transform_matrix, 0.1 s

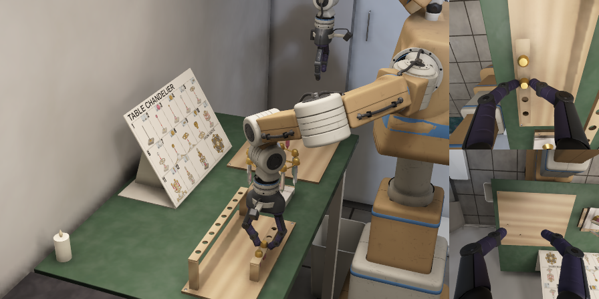R 340 -248 264, 0 0 -100, -1 100 0, 60, tips 0 -39 146, 0 38 147. L 298 431 64, -1 0 -100, 100 0 -1, 17, tips 0 17 147, 0 -16 147. Base. Camera -62 1595 934, 33 -83 -45, -93 -37 0
right matrix: -1.000 -0.007 -0.003 0.340 -0.007 1.000 -0.004 -0.248 0.003 -0.004 -1.000 0.264; gripper: 0.060; thumb: 0.000 -0.039 0.146; index: 0.000 0.038 0.147
left matrix: -0.004 1.000 -0.006 0.298 1.000 0.004 0.001 0.431 0.001 -0.006 -1.000 0.064; gripper: 0.017; thumb: 0.000 0.017 0.147; index: 0.000 -0.016 0.147
base: 0.000 0.000 0.000

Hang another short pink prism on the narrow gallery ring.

right matrix: -1.000 -0.008 -0.004 0.340 -0.008 1.000 -0.003 -0.249 0.004 -0.003 -1.000 0.264; gripper: 0.061; thumb: 0.000 -0.040 0.146
left matrix: -0.004 1.000 -0.005 0.298 1.000 0.004 0.002 0.431 0.002 -0.005 -1.000 0.064; gripper: 0.000; thumb: 0.000 0.012 0.144; index: 0.000 -0.008 0.143
